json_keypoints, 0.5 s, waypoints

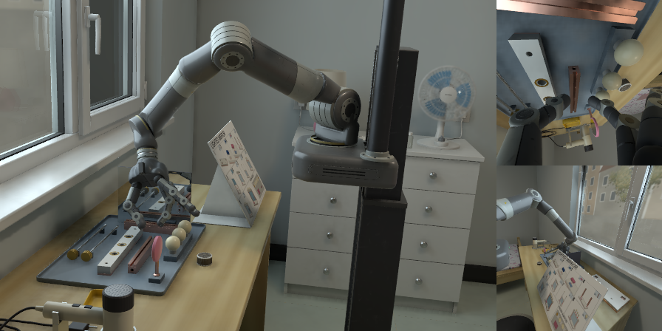R 541 215 85, -22 50 -84, -97 -5 23, 31, tips 0 -28 176, 30 122 159, 0 26 178, -30 124 157. Base. Camera 86 1724 653, 12 -96 -25, -99 -14 5
{"arm": {"points": [567.7, 155.5, 186.0, 565.7, 216.4, 79.5, 516.0, 213.9, 91.2], "thumb": [0.0, -28.1, 175.5], "index": [30.3, 122.0, 159.4], "middle": [0.0, 26.3, 178.2], "ring": [-30.3, 124.4, 157.2]}, "base": [0.0, 0.0, 0.000]}

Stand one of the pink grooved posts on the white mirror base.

{"arm": {"points": [565.5, 156.2, 135.2, 565.3, 216.5, 28.3, 515.5, 214.0, 39.2], "thumb": [0.0, -28.0, 175.6], "index": [30.3, 125.3, 156.2], "middle": [0.0, 26.5, 177.5], "ring": [-30.3, 124.3, 157.3]}, "base": [0.1, 0.0, 0.000]}
